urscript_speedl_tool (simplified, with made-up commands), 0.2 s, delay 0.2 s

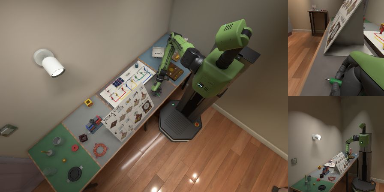R 141 1237 605, 27 87 -41, -84 1 -54, 0, tips 18 35 106, 19 55 108, 7 43 64, -10 42 56. Base. Camera 1238, 1 90 44, 100 -1 0

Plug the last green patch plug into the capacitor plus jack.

speedl(in_tool([0.028, -0.004, -0.047, 0.22, 0.12, -0.29]), a=5)
rq_move(255)
set_thumb([-0.002, -0.013, 0.008])
set_index([-0.002, 0.010, 0.007])
set_middle([0.000, 0.000, 0.000])
set_ring([-0.005, 0.002, -0.003])
set_base([0.000, 0.000, 0.00])
